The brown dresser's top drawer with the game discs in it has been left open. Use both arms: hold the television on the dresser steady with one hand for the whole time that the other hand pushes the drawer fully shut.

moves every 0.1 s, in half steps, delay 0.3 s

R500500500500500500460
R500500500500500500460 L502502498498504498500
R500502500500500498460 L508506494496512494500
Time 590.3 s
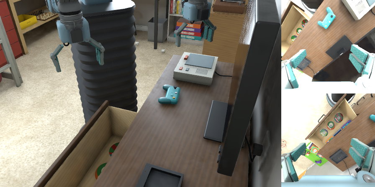C536 R447596420500600500592500540120e424558473 L544596463500600500592500540120e522558515

R498508498500498498460 L512512490494520490500
R496512496500496496460 L516518488494526486500
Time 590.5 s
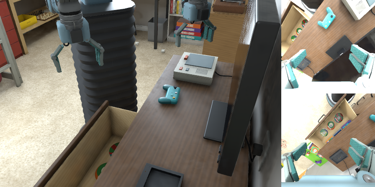C536 R447596420500600500592500540103e424558473 L545596463500600500592500539120e521558515

R494516496498496494460 L518520486492530482500
R492522494498496492460 L518516486492532480500
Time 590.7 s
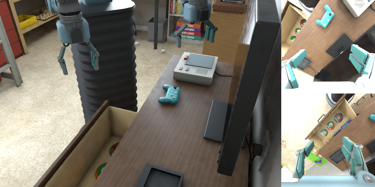C536 R447597420501600500591499541064e424558472 L546598462504600497595497532120e521559516

R492528494498494490466 L516514488494532480500
R490532492498492490500 L514514488494532480500
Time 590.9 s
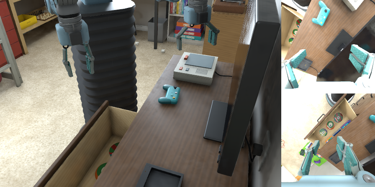C536 R447599420503600500591497542034e423560473 L548600460510599494597492521120e520562516

R488534492496492488500 L512514490496530480500
R486538492496492486500 L512512490498530480500
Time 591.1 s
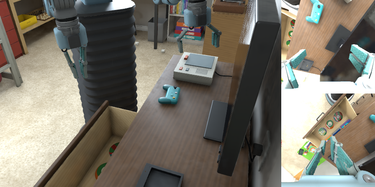C536 R446602419507600499590494544000e421562473 L550602459516598490598485509120e519565517

R482542492494490486500 L512510492498530478500
R480544492494490484500 L512508494498530478500
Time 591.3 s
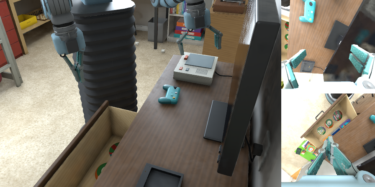C536 R445606418511599499588491547000e418565473 L551603457522597486597478497120e518568518

R476544492492490484500 L510506494500530478500
R474544494490488484500 L510506494502530478500
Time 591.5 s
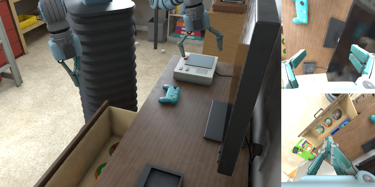C536 R443610417516599497585487551000e415569473 L553604456527595483594470486120e516571519

R472544496488488484500 L510506494502530476500
R472540498488488484500 L510502494502528476500
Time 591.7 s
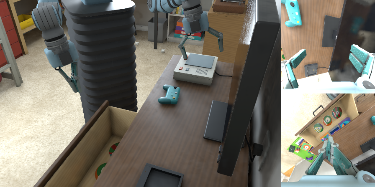C536 R441615416522597495583484554000e410573474 L554605456533592479589463475120e515574520

R470536500488488484500 L512500496504526476500
R470534502486490486500 L512500496504526476500
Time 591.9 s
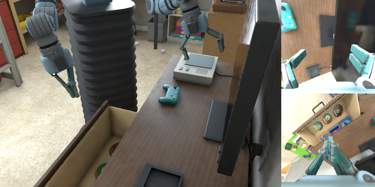C536 R438620415528596493579481559000e405578476 L555606455538589476582455464120e513577521

R468530504486490486500 L512500496506528476500
R468526506486490486500 L512498496506526474500
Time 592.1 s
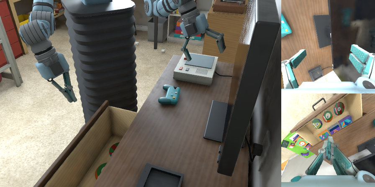C536 R435624415534593490575479563000e400582478 L557606454543586473574449456120e512579522

R470522508486488488500 L512498496506526474500
R470518510486488490500 L512496496508524474500
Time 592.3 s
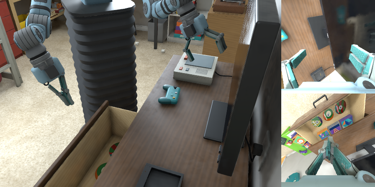C536 R431628416540591486571479567000e395586481 L558606454548582470563444447120e510581523

R470514512484490490500 L514496498508524474500
R472512516484490490500 L514494498510524474500
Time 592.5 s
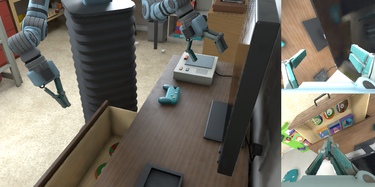C536 R428630416544588483567480572000e389589484 L559605453553578467551439439120e509584524

R472510518486488490500 L514492498510522474500
R474508518486488490500 L514490496510522472500
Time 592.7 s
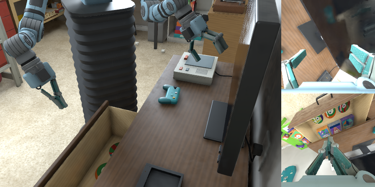C536 R424632418548585480563482575000e383591487 L561605453557574464539437433120e508585525

R474504520486488490500 L514492496512522472500
R476502522486488492500 L514492498512520472500
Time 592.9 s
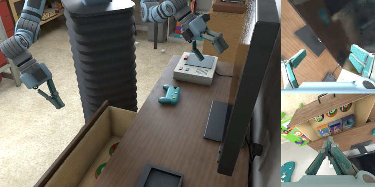C536 R421633420552582477559484579000e378593491 L562604453561570462527437427120e507587526

R478500524486488492500 L514490500512520472500
R480496524488488492500 L512488500512520472500
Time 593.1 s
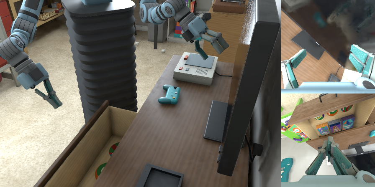C536 R419633422556579475555487582000e372594494 L564603452564565460514439422120e507588527

R482494526488488492500 L514488498514520472500
R486494526488490492500 L512488500514520472500
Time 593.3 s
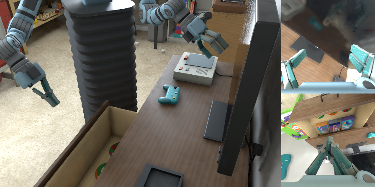C536 R416633424559576473551490585000e367594498 L565602452568560458501442419120e506589529

R488494524490490494500 L512486502514518470500
R490492522492490494500 L510486500514516470500
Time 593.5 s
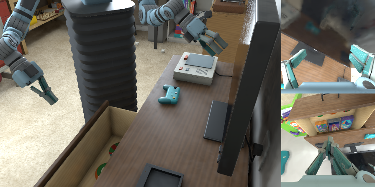C536 R414633427563573472547493588000e362593501 L567601452570555455488447416120e506591530

R492492520492492494500 L508486500514516470500
R494494520494492494500 L506486502514516472500
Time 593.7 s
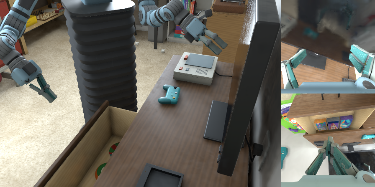C536 R413632430565570472544495590000e358592504 L568599452573550453476454414120e505592531

R496494518496494496500 L506486504516514470500
R498494514496496496500 L506484504516514470500
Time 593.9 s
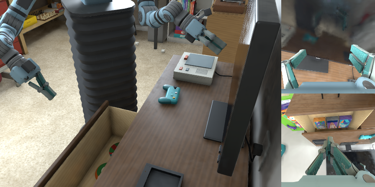C536 R412631432567568471541498591000e355591506 L569598452575544451466462414120e505593532

R498496512498496496500 L502484504518514470500
R498496510498496498500 L500484506518512470500
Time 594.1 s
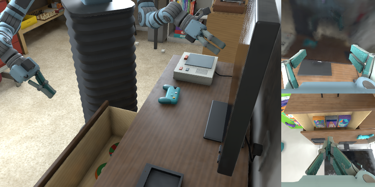C536 R411630434569566471539499592000e352590508 L570596452577539449458472414120e504594534

R498496508498496498500 L500484506514510474500
L498490504510508480500
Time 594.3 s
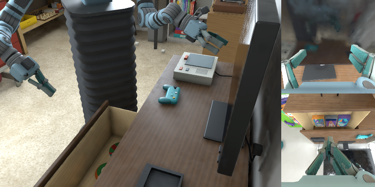C536 R411630435570565472538499593000e351589509 L570594452578534448450484415120e504596535

R500498502 L500494502506504486500
hold
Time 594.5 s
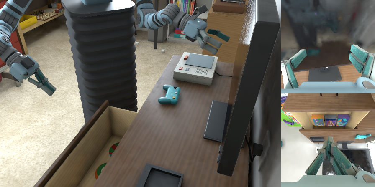C536 R411629436571564472537500593000e350589509 L570593453579529446445494416120e503597536

L500500500
hold
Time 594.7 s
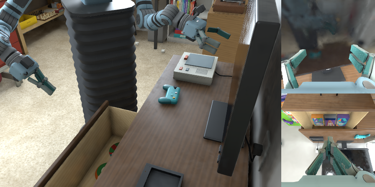C536 R411629436572564472536500593000e350589509 L570592453580526445444500417120e502597537

hold
R500502502 L500502502
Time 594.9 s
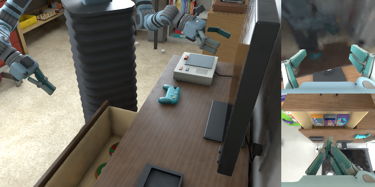C536 R411629436571564472536500593000e350589509 L570592453580526446444500417120e502598537

R500510502e500510500 L500508502e500508500
R500518500e500518500 L500516500e500518498
R500526500e498528500 L500528500e500528498
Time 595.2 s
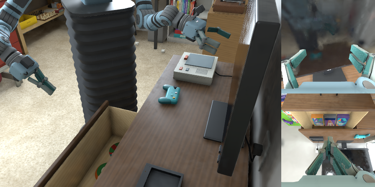C536 R411629437572564472536500593000e350589509 L570592453580526446444500417120e502598537

R500532500e498534500 L500534500e500536498
R500542500e500542500 L500542500e500542500
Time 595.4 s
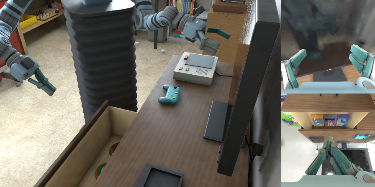C536 R411632437572564472536500593000e350591509 L570594453580526446444500417120e502599537

R500548500e504546500 L500548500e500544500
R500550500e504546500 L500550500e500542500
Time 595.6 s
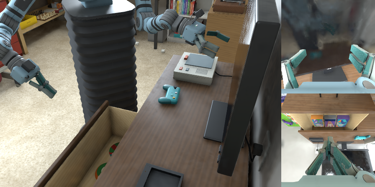C536 R411635437571564472536500593000e350594509 L570598453580526446444500417120e502603537

R500542500e502542500 L500542500e500540500
R500538500e500540500 L500538500e500540500
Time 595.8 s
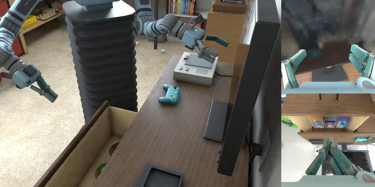C536 R411641437572564472536500593000e350600509 L570604453580526446444500417120e502608537

R500538500e500540500 L500538502e500540500
R500538500e500540500 L500538502e500540500
